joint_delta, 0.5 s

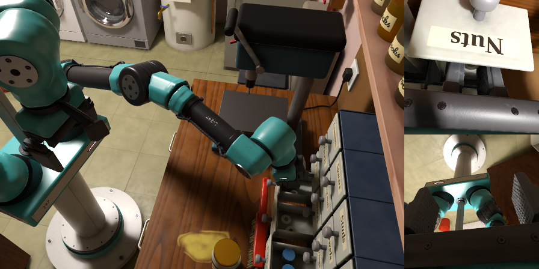R joints -31 13 81 -17 97 30, 498 -183 467, 0 0 -100, 0 -100 0, 94. L joints -17 66 39 -35 61 38, 902 97 149, 42 10 -90, -20 98 1, 18. Camera 843 -404 907, -24 57 -78, 92 38 -1

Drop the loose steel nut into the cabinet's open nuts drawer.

L501503500499497501510
